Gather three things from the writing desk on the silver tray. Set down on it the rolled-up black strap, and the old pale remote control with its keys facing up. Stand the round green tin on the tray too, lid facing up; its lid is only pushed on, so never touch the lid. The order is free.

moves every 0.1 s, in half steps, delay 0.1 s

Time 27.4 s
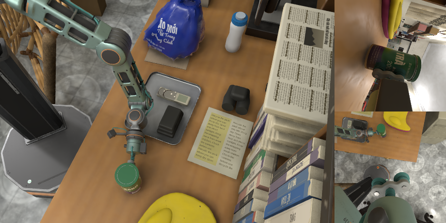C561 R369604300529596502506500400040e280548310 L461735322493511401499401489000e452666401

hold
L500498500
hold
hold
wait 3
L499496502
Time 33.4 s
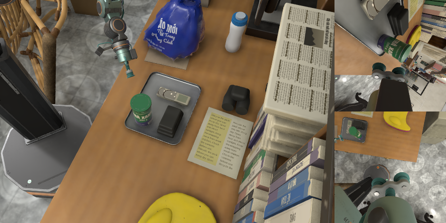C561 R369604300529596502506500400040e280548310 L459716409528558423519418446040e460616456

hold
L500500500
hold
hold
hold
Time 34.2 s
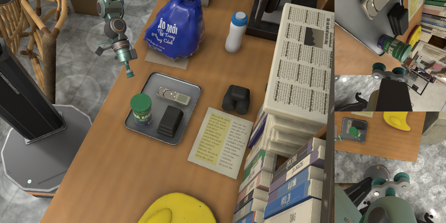C561 R369604300529596502506500400040e280548310 L459716409528557423519418446040e460616456

done
